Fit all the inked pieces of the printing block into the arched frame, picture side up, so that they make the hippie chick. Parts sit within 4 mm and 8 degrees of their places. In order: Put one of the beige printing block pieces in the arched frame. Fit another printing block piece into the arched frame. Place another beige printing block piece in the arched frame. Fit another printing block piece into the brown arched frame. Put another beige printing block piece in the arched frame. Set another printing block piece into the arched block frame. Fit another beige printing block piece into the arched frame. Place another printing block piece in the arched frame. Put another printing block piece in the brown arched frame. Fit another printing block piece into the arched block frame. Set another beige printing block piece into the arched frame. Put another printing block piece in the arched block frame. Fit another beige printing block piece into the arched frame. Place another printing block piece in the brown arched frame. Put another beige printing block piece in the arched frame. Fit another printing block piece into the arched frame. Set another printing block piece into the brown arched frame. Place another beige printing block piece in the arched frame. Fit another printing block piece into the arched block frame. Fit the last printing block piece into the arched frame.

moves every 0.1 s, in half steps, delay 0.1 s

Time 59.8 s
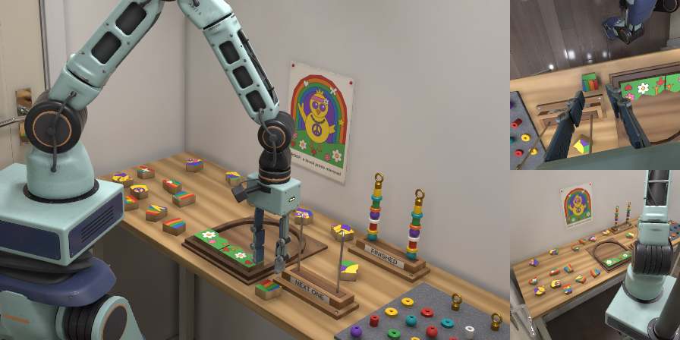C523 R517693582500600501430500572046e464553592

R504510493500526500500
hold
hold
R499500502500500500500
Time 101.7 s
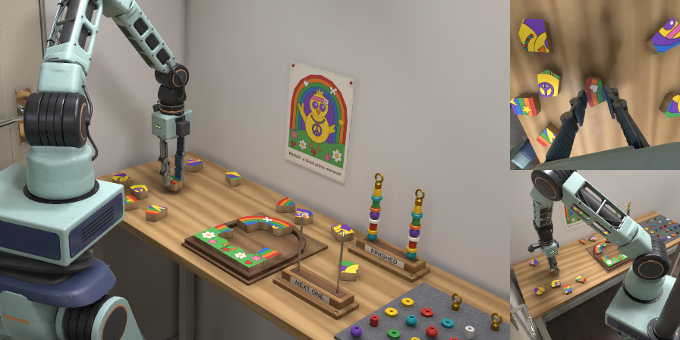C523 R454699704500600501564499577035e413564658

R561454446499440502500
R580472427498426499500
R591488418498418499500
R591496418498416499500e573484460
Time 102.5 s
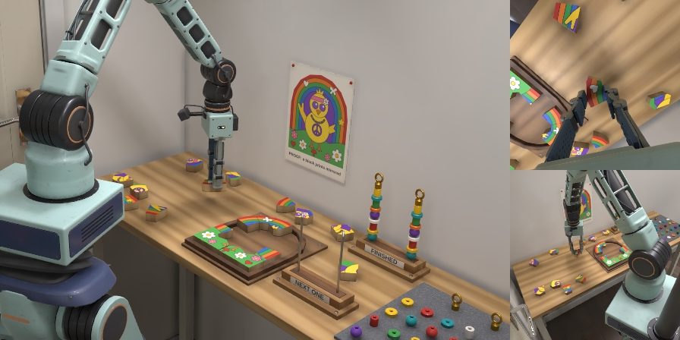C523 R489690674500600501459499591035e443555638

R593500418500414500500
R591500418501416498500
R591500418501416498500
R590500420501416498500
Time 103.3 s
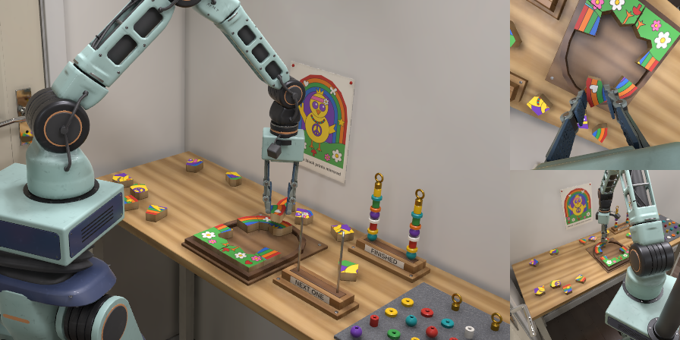C523 R525691642500600501400500496035e467560616

R523518480501456498500
R511514491501474498500
R503508499500488500500
hold
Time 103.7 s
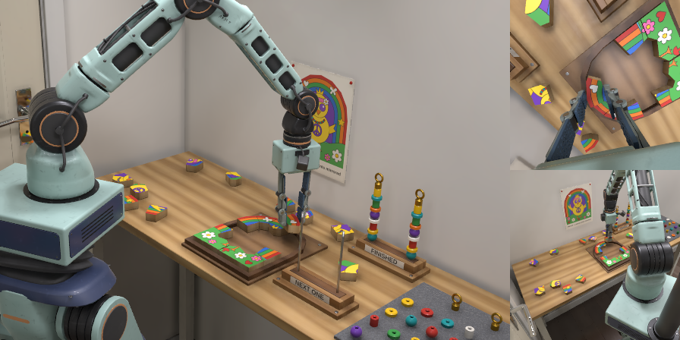C523 R531695637501600501408501461035e473564610

hold
R498502499498500499500
R498506499
R500512500
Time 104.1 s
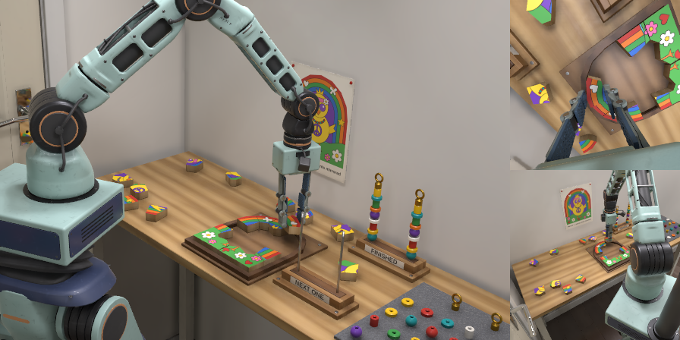C523 R531695637500600500408500460035e473564611

R500518500
R500524500
R500526500
R503520503
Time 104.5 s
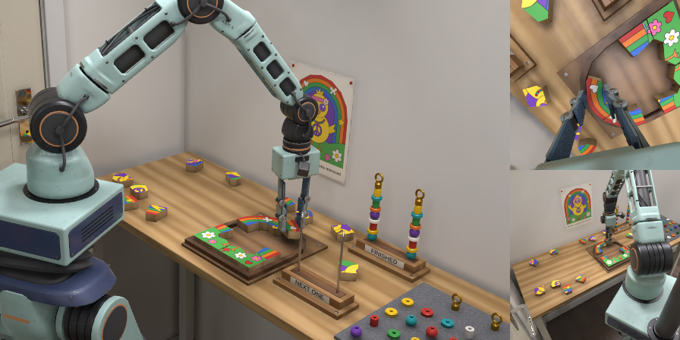C523 R531700637500600500408500460035e475567612

R505512506500498500500
R503506505
R501504503
hold
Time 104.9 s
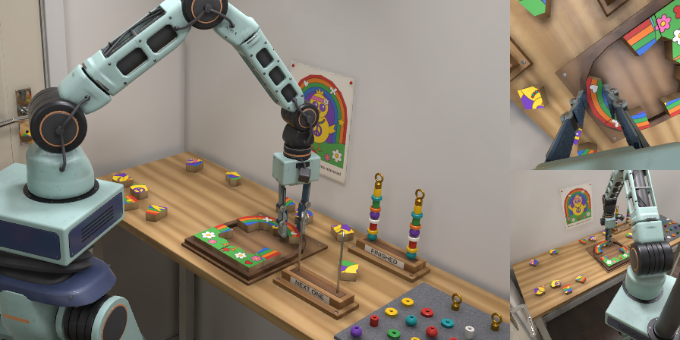C523 R532702638500600500409500460035e477569613

hold
R500500500500500500510
R500500500500500500507
hold
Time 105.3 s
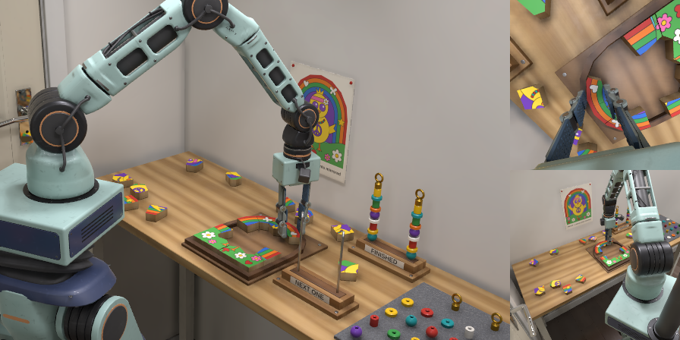C523 R532702638500600500409500460043e477569612

hold
R500496500
R500480500
R499464502500502500509
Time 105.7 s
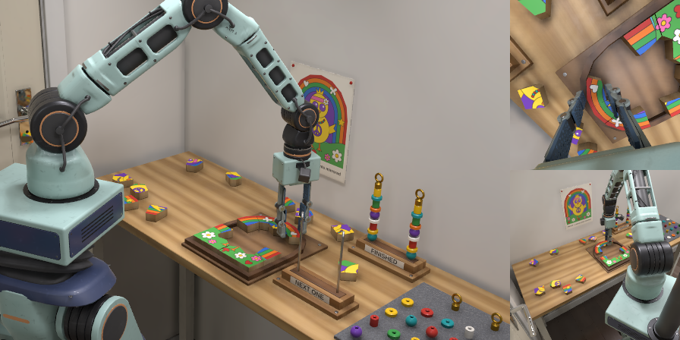C523 R532702638500600500409500460042e477568612

R500458515502508501500
R500462534502516501500
R501472557502526501500
R500482573502532501500
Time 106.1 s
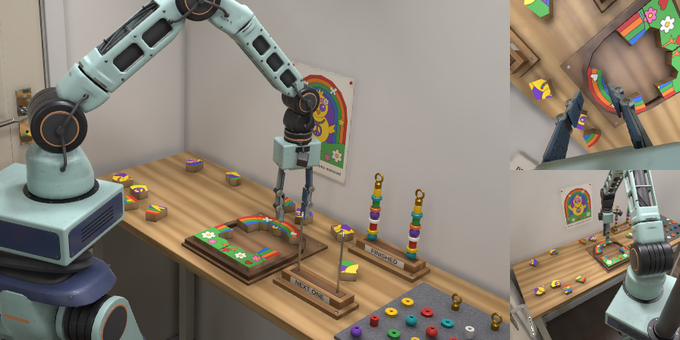C523 R531693643500600501405500468051e473565613

R499490582504536501500
R499498582504536501500
R499502584504536501500
R499502582504536499500
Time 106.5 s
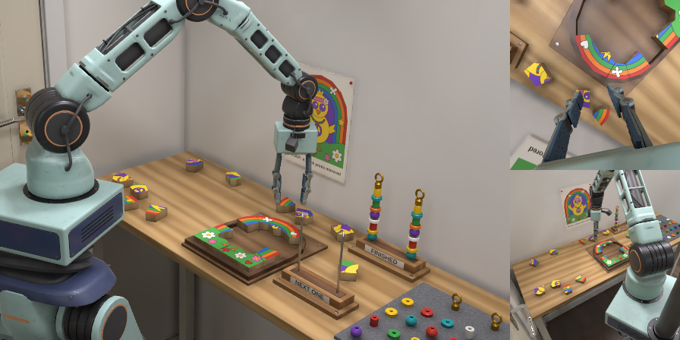C523 R531691660499600503400500494051e471567622

R500504573503536499500
R500506565503536499500
R499512550503532499500
R499512535502526501500
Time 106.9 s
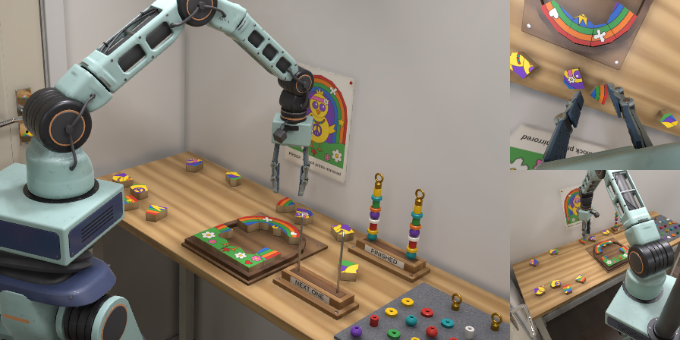C523 R531692676501600505402500521051e470572632

R500510521500518500500
R501510511500510500500
R499506504501504498500
hold
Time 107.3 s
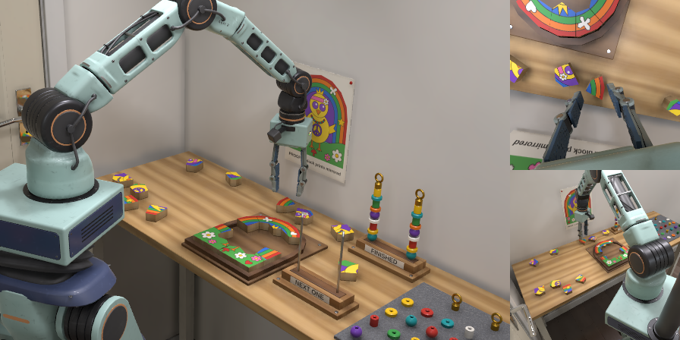C523 R531695680501600505405500533051e470575636

hold
hold
R502518501
R502532501502502501500
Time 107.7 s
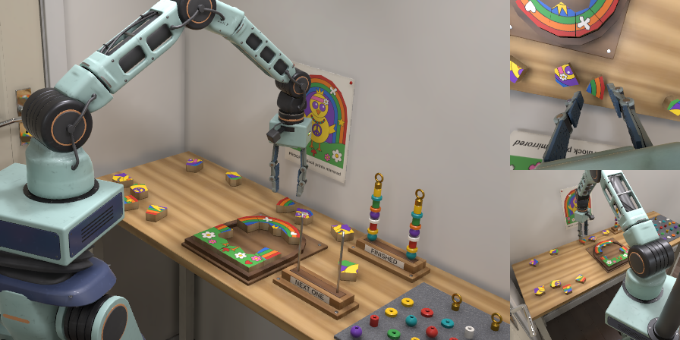C523 R531695680502600505406500533051e469575636

R500538500
R501534498
R500524500
R499516502
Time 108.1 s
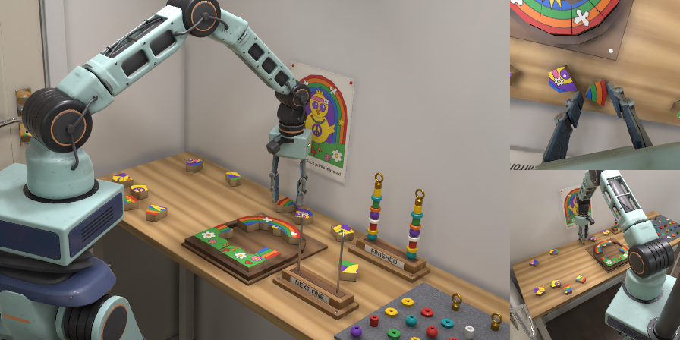C523 R531703680502600506406500534051e472579637

hold
R500502500
hold
hold
R500500500500500500488
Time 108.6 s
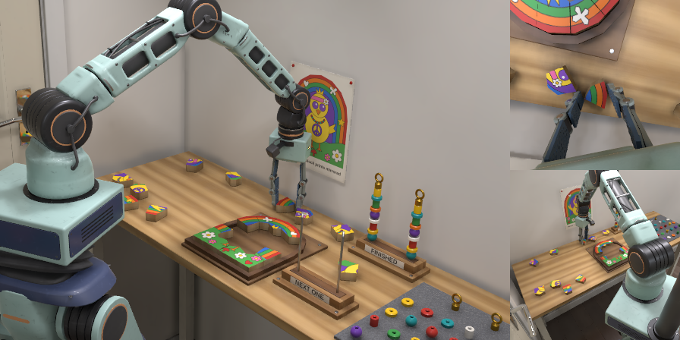C523 R531704680502600506406500534051e472580637

hold
hold
hold
R500496500
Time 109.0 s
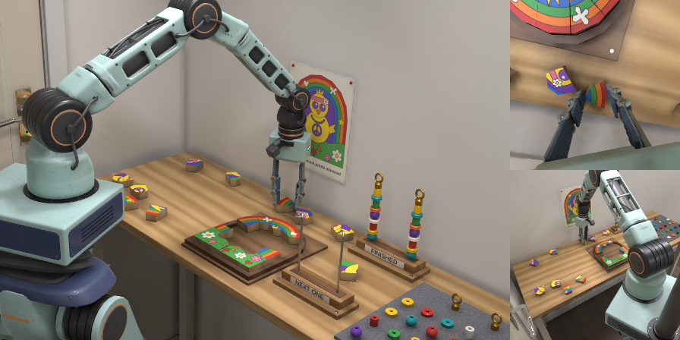C523 R531704680502600506406500534044e472580637

R500480500500500500494
R500464500500502500500
R498458493498518499500
R498458485498540499500
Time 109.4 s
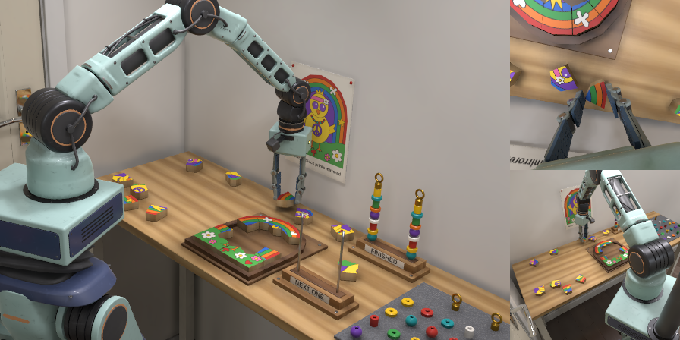C523 R531699680502600506407500536043e471578637

R497464470500562500500
R497468457500578500500
R497476444499584502500
R495484442499584502500
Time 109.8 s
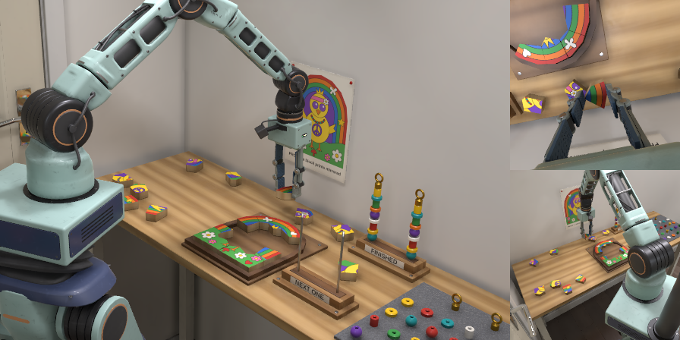C523 R530691672505600504435500576043e465571636

R496492438499584502500
R498496441500584500500
R498498441498586499500
R498498441497584501500
